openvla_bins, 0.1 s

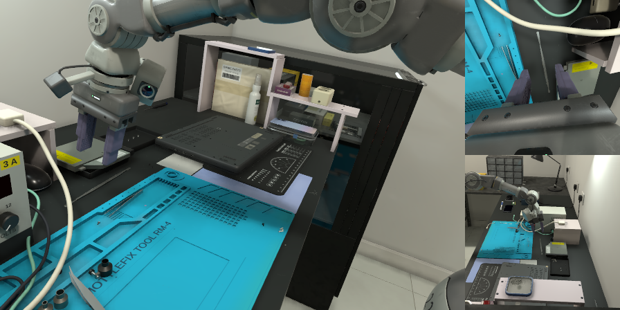R -243 -9 560, -34 83 44, -88 -44 16, 46. Camera 349, 16 -90 -40

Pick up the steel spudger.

125 133 134 128 128 129 15
